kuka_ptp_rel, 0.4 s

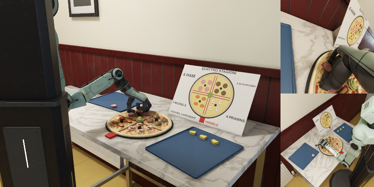R joints 41 -1 108 -25 -79 43, 388 -365 870, 0 0 -100, 9 -100 0, 26, tips 23 25 129, 23 87 130, 8 52 82, -13 49 74. Torso joints 730. Base. Camera -917 -423 1390, 96 4 -29, 3 -100 -1

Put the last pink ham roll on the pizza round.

PTP_REL {A1 -0.33, A2 0.69, A3 3.53, A4 0.13, A5 -3.96, A6 -1.52}
GRIP(27.2)
SET_thumb({thumb_x 0.4, thumb_y -2.5, thumb_z 0.0})
SET_index({index_x 0.0, index_y 2.5, index_z 0.1})
SET_middle({middle_x 0.0, middle_y 0.0, middle_z 3.0})
SET_ring({ring_x 0.0, ring_y 0.4, ring_z 1.9})
